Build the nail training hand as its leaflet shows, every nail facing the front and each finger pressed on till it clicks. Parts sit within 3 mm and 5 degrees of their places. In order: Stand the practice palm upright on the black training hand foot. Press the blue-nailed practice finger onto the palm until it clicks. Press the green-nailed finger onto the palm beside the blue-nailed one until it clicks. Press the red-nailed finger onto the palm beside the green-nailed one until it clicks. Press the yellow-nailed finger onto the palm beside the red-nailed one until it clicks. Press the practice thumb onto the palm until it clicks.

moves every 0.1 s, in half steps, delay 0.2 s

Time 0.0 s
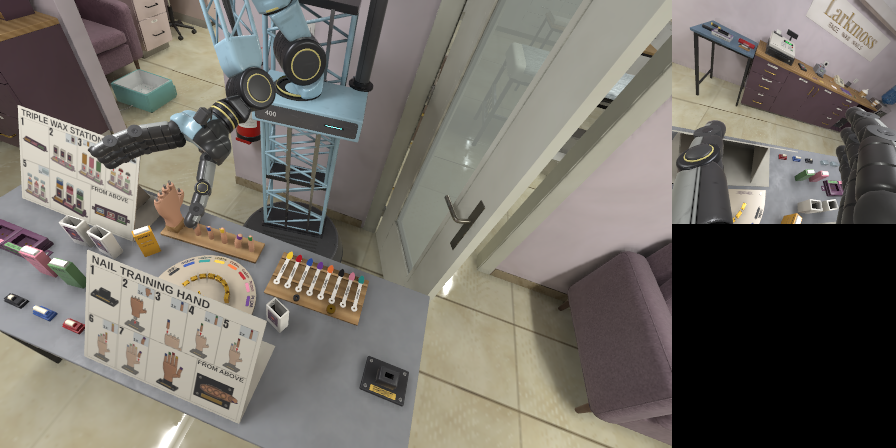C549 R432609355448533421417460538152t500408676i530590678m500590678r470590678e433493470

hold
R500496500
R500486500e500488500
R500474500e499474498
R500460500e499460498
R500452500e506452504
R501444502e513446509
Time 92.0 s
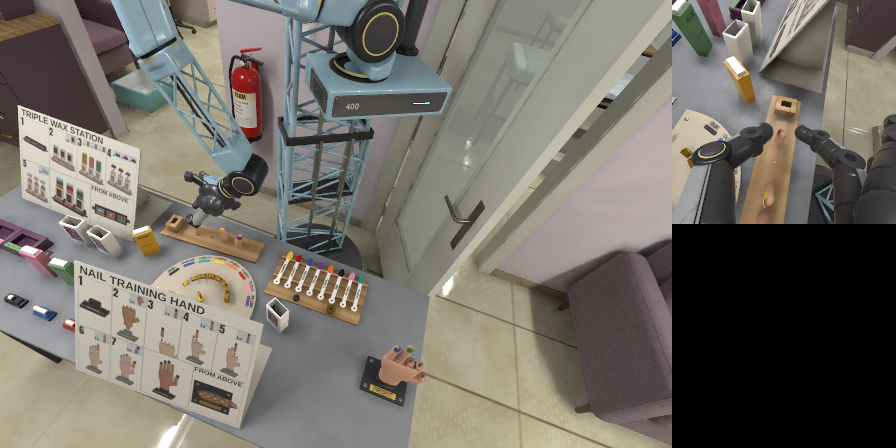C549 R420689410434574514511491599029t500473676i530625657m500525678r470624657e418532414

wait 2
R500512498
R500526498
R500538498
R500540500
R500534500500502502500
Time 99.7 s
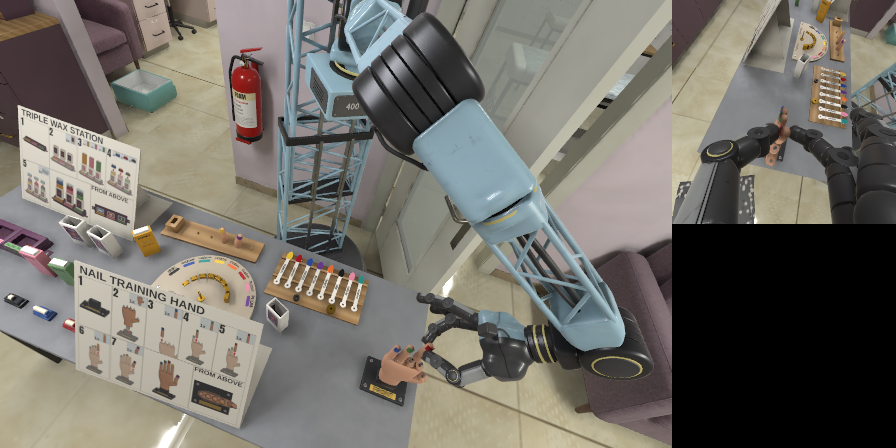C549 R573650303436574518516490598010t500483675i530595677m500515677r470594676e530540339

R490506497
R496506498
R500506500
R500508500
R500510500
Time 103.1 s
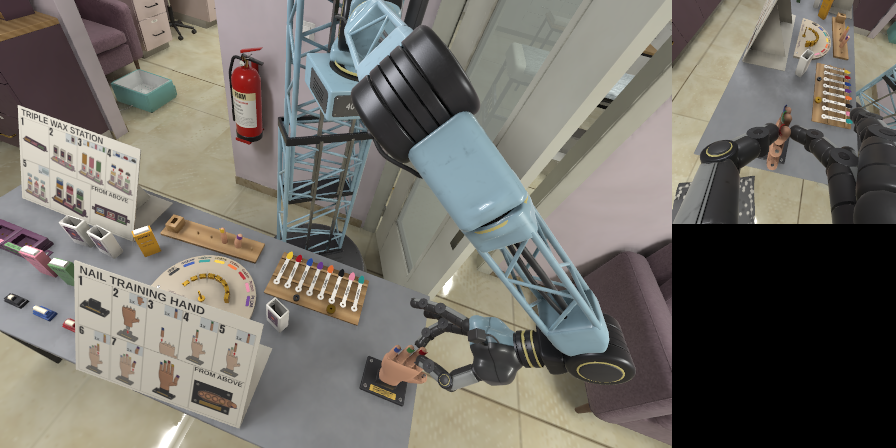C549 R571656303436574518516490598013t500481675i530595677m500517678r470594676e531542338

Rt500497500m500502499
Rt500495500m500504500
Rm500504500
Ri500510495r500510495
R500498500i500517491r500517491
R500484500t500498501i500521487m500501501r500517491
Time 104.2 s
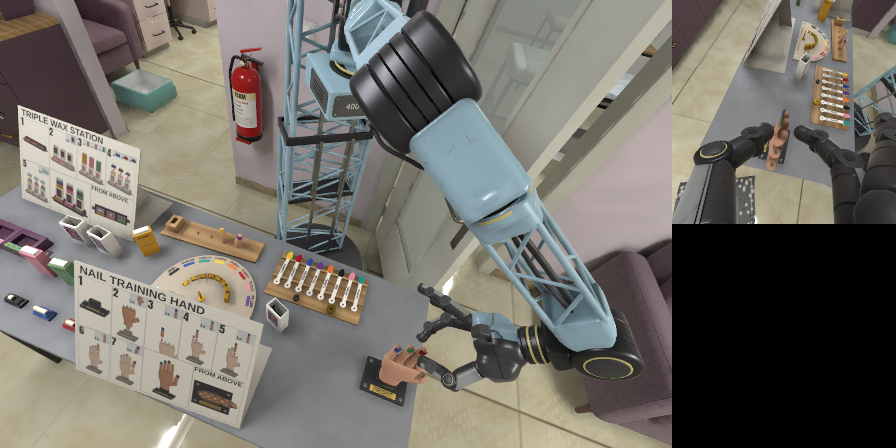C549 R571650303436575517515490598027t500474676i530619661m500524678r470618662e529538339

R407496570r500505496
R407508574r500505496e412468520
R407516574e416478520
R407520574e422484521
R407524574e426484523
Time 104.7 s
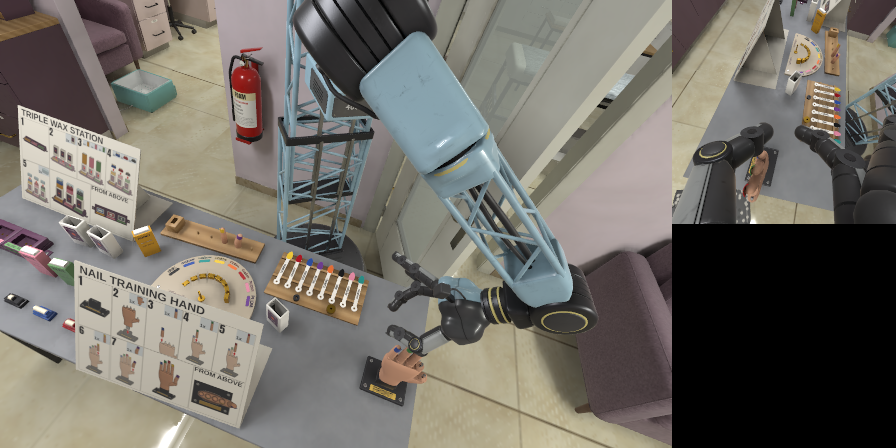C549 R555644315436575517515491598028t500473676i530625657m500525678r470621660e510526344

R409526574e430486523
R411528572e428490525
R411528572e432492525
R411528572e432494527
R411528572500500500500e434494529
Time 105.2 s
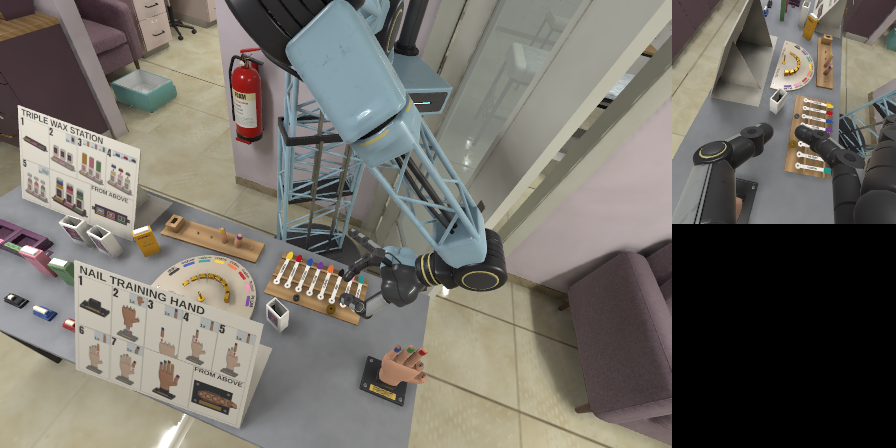C549 R529651336436575517515491598028t500473676i530625657m500525678r470625657e491522350

R411530572e438496530
R411528572e438498532
R411530572e438500532
R411530570500500500500e435504534
R411532570e437506536
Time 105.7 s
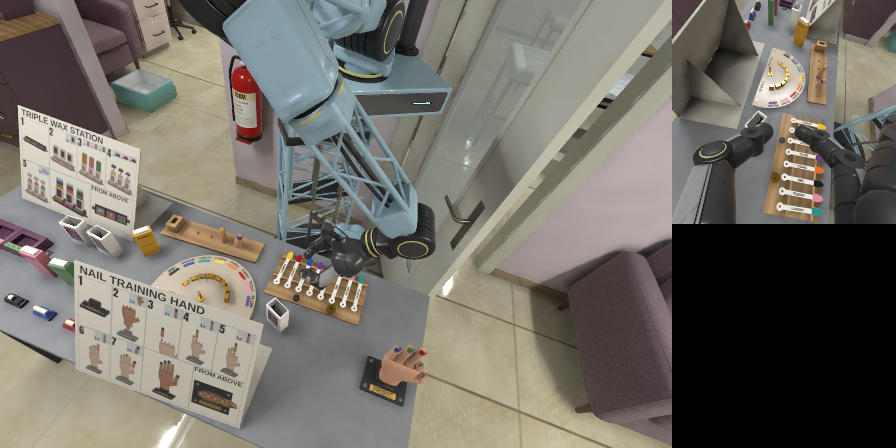C549 R507659354435575517515491598028t500473676i530624657m500525678r470625657e475521357

R411532570e437508538
R411532570e437508540
R411532570e439510540
R413536570e439514542
R411536568e437516546
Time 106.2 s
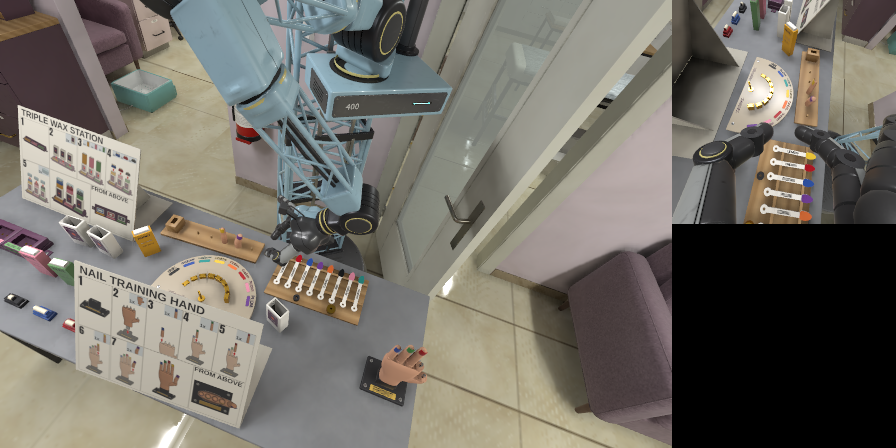C549 R486666370435575516515491598028t500473676i530624657m500525678r470625657e459523366

R413540566
R413542566498500500500
R415546564
R417548562e442532550
R424550557e447536546
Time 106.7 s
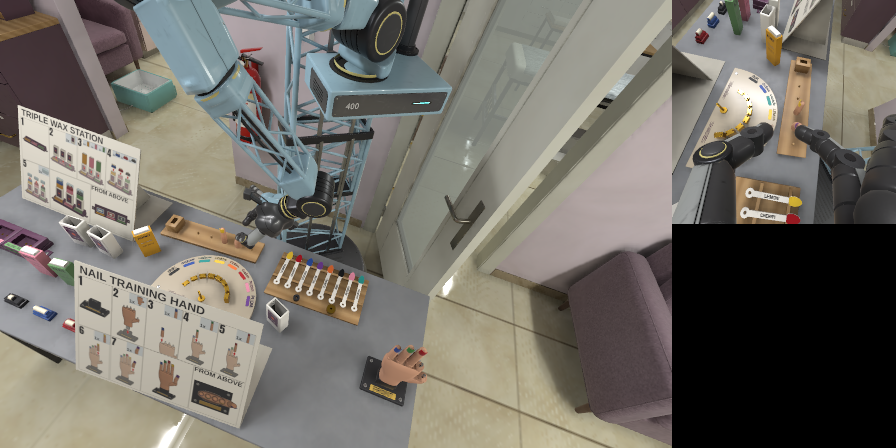C549 R461677389435575516515492599028t500473676i530624657m500525678r470625657e444527377

R436550550e455542541
R456542533
R472530522
R487514509
R496506504
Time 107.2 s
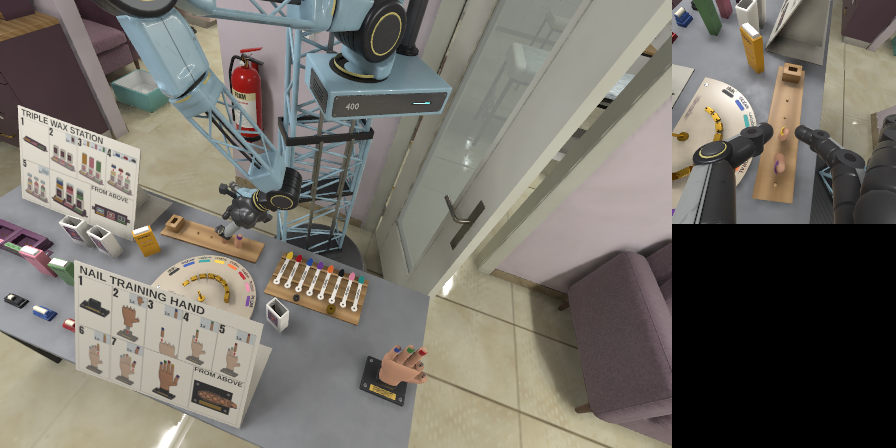C549 R444689403435575516515492599028t500473676i530624657m500525678r470625657e432536388

hold
hold
hold
R502512500
R502524500
R502536500
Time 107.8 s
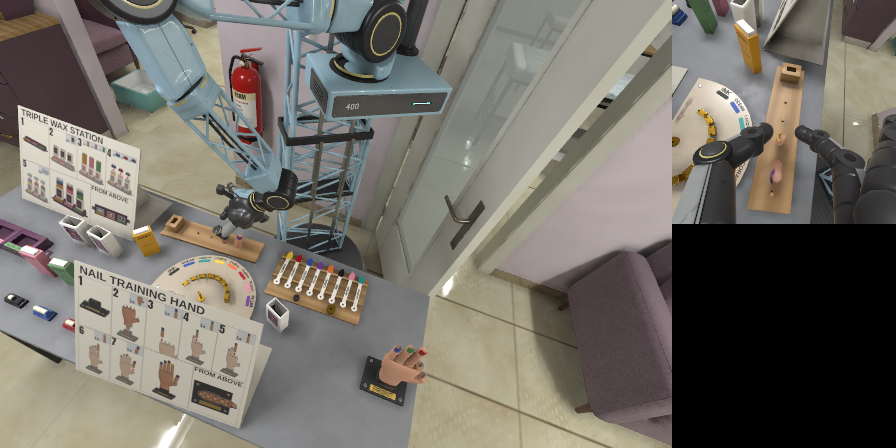C549 R442691404435575516515492599028t500473676i530624657m500525678r470625657e431538389

R500538500
R502536502
R500528500
R500516500
R500506500
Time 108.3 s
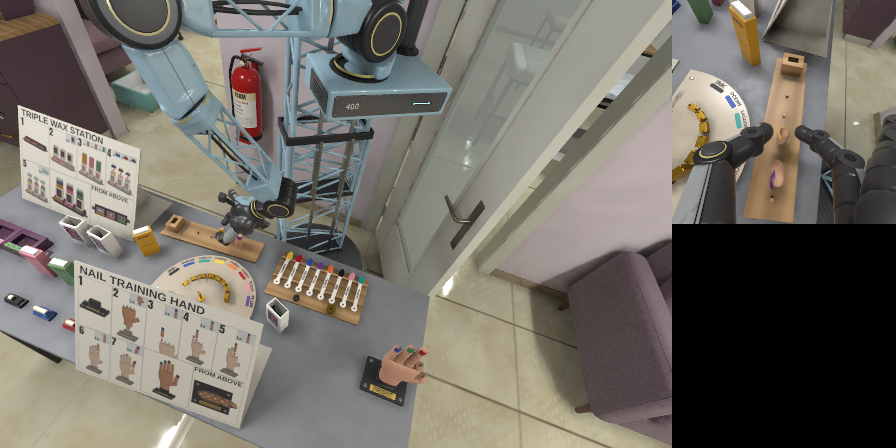C549 R442699404435574516515492599028t500473676i530624657m500525678r470625657e431547387

hold
Rt500502500m500498500
Rt500505500m500495500
Rt500505500m500495500
Rt500505500m500495500
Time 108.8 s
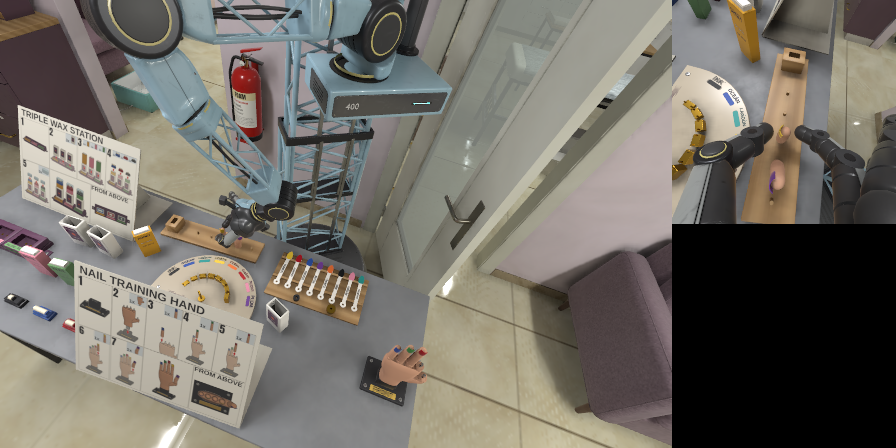C549 R442702404435575516515492599028t500474676i530624657m500525678r470625657e431549387

Rt500505500m500495500
Rt500505500m500495500
Rt500505500m500495500
Rt500504499m500494498r500499501
Rt500511495i500497503m500482492r500496503
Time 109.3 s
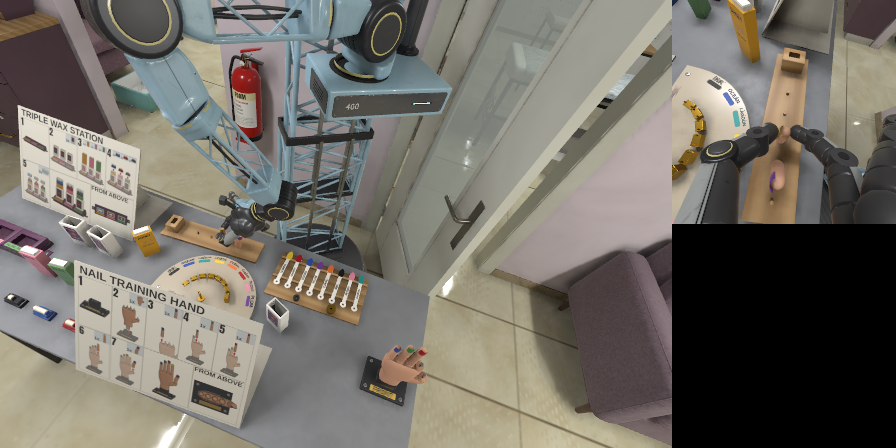C549 R442702404435575516515492599014t500481676i530624657m500518679r470625657e431549387

Rt500518491i500493506m500470485r500493506
R500498500t500520490i500492507m500468483r500493506
R500484498t500520491i500492506m500467483r500492506
R500470498i500492506r500492506
R500462498i500492506r500492506e497460510
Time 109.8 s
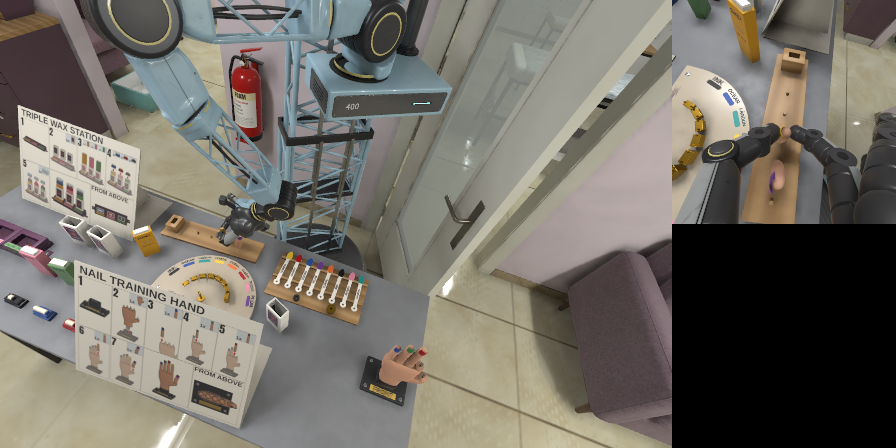C549 R442701404435575516515492599010t500483675i530618663m500516678r470618663e431549387

R500466502i500492505r500492505
R500478502r500492505
hold
Ri500495503r500494503
Ri500494503r500495503
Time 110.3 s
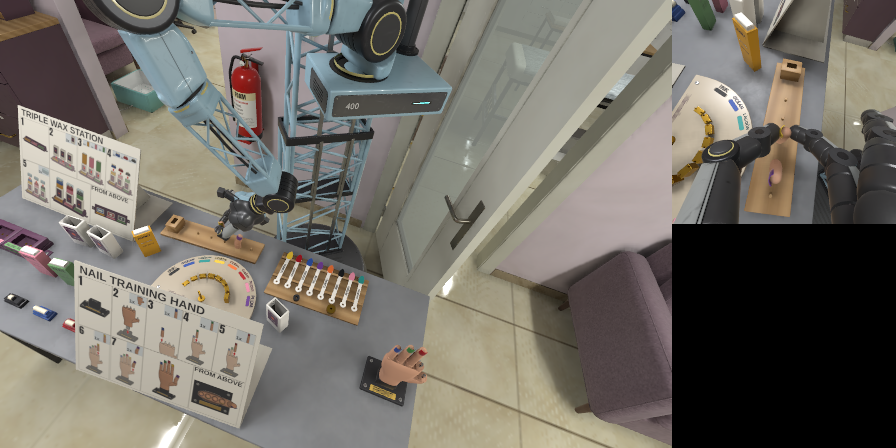C549 R442694404435575516515492599009t500483675i530606671m500516678r470606671e431541388

Ri500494503r500495502
R502492496r500496502
R509480491i500496502
R520462479i500496502r500496502
R532444468500502500500
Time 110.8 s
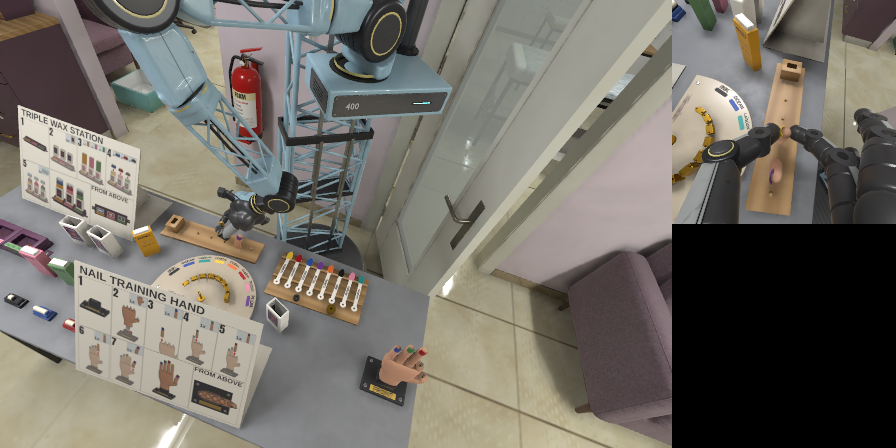C549 R442693404435575516515492599009t500483675i530599674m500516678r470598675e431541388

R547432457e533438480
R560428450502502500500e542438475
R570432445502502500500e550444467
R578440443e555452462
R584448442500502500500e557464458
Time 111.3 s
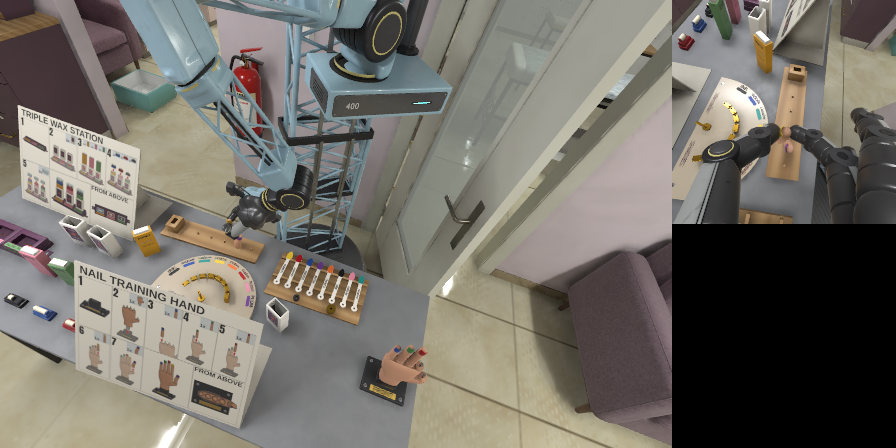C549 R453678394436575517516492598009t500483675i530596676m500516678r470595676e438528384

R586454442502504500500e559472456
R588460440e561482454
R592464440e561488454
R594470443500502500500e561496454
R596474443e561502454
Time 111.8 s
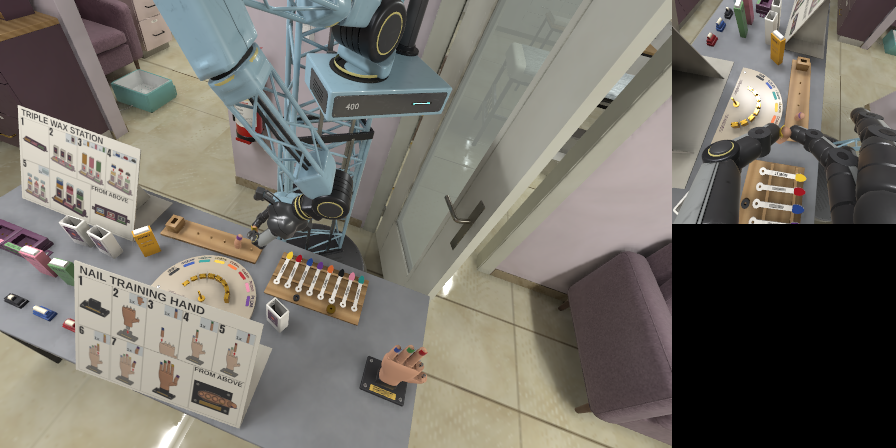C549 R475665379436575518518491598009t500483675i530596676m500516678r470595677e452518374

R596478443500502500500e559506456
R596480443502502500500
R596482443
R596480441500502500500e565508461
R598480443e563510464
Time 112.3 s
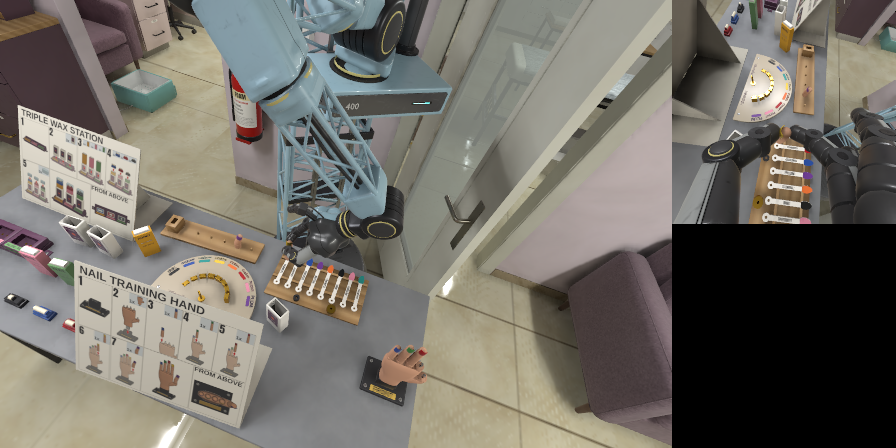C549 R499659365436575520519490598009t500483675i530596676m500516678r470595677e468518362

R596478443500502500500e563512466
R596478443e567512467
R596478441500502500500e566512469
R595480439500502500500
R593478438
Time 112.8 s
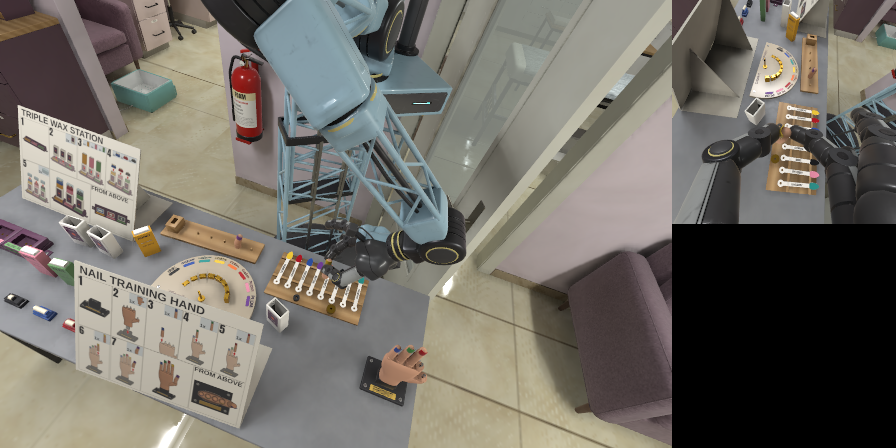C549 R524654350437575521521490597009t500483675i530596676m500516678r470595677e485521353

R595476439500502500500e566512477
R595476439e568520477
R593478438
R593476436500500500500
R593478436500502500500
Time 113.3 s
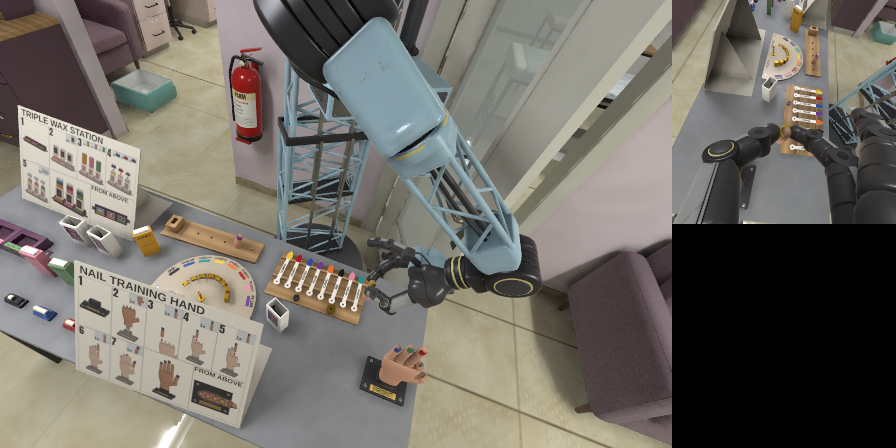C549 R548648334437574523523489597009t500483675i530596676m500516678r470595677e502525346

R591484432e573524485
R585494426e575540483
R580506421500500500500
R566522422
R543540429498500500500
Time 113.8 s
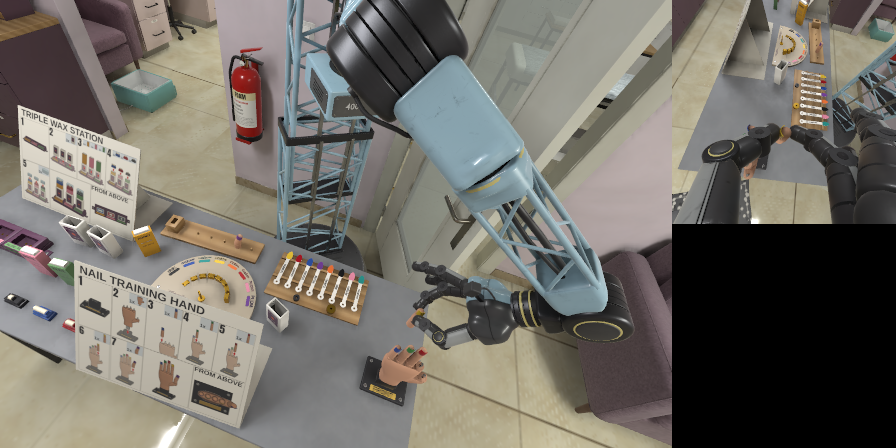C549 R570644316438574525524488596009t500483675i530596676m500516678r470595677e522531341

R520546443
R503542462
R497526480
R497512492
hold
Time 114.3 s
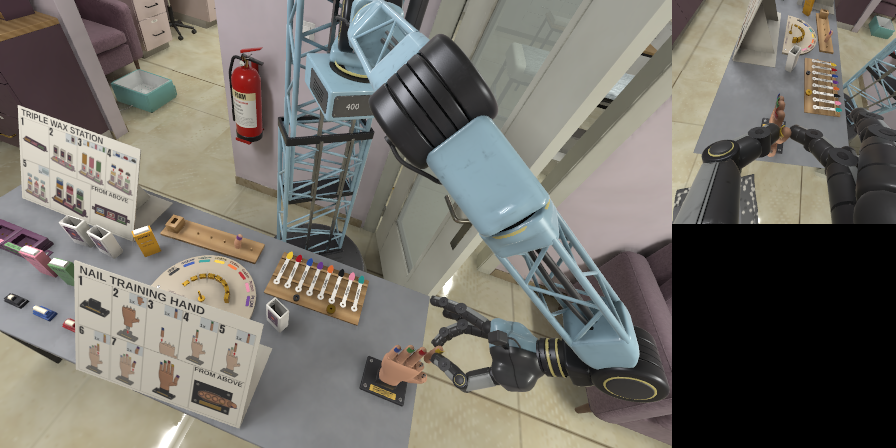C549 R578653302438574526525488596009t500483675i530596676m500516678r470595677e536544338

hold
hold
R492502497
R486506495500502498500
R488508497
